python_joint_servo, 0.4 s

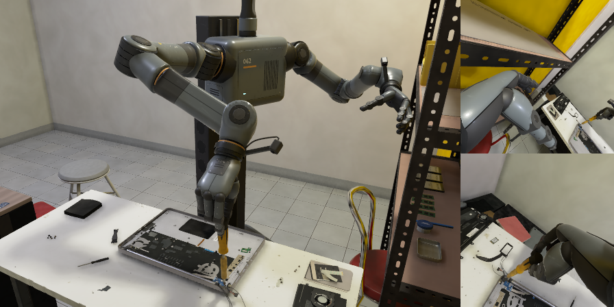R joints 68 92 -88 106 51 -72 108, 578 -509 176, 3 -6 -100, 43 -90 7, 7, tips 16 29 123, 25 60 125, 6 45 63, -14 43 56. L joints 14 55 -11 128 76 -47 71, 547 104 295, -5 -92 -38, -99 0 12, 96, tips 17 13 122, 29 -106 124, 6 -107 125, -18 -107 121. Torso joints 607. Camera 1070 -865 582, -73 57 -38, 61 79 1
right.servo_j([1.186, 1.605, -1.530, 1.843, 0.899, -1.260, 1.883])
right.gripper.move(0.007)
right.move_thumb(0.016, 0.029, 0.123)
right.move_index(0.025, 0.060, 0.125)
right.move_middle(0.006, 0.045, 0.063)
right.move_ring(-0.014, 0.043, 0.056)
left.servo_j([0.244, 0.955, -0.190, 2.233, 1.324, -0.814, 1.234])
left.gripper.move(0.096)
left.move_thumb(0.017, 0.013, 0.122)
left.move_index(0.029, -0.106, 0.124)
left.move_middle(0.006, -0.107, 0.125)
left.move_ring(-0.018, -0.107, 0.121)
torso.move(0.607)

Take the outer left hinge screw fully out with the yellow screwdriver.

right.servo_j([1.264, 1.262, -1.479, 1.441, 1.220, -1.807, 2.410])
right.gripper.move(0.000)
right.move_thumb(0.021, 0.048, 0.117)
right.move_index(0.024, 0.043, 0.118)
right.move_middle(0.006, 0.045, 0.064)
left.servo_j([0.245, 0.955, -0.189, 2.234, 1.325, -0.814, 1.235])
